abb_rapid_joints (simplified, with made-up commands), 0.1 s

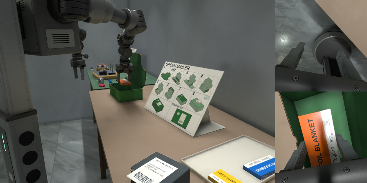R joints 84 -3 -112 65 -53 2 -81, 585 42 897, 11 23 -97, 88 -47 -1, 61. L joints 89 38 -114 131 -72 -17 1, 372 249 932, 1 0 -100, 0 -100 0, 70. Torso joints 827. Base. Camera -381 -977 1200, 71 66 -26, 67 -74 -2
T_ROB_R: MoveAbsJ [83.9,-2.9,-112.4,65.2,-52.5,1.9,-81.2], v10, fine, tool0;
T_ROB_R: g_MoveTo 61.2;
T_ROB_L: MoveAbsJ [88.9,37.6,-113.8,131.1,-71.7,-17.0,0.9], v10, fine, tool0;
T_ROB_L: g_MoveTo 69.6;
Set_torso [827.3];
Set_base [0.0,0.0,0.0];

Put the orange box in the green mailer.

T_ROB_R: MoveAbsJ [83.8,-4.6,-113.0,61.6,-51.8,3.7,-83.7], v150, fine, tool0;
T_ROB_R: g_MoveTo 60.2;
T_ROB_L: MoveAbsJ [89.0,37.1,-113.7,131.2,-71.8,-16.9,1.5], v20, fine, tool0;
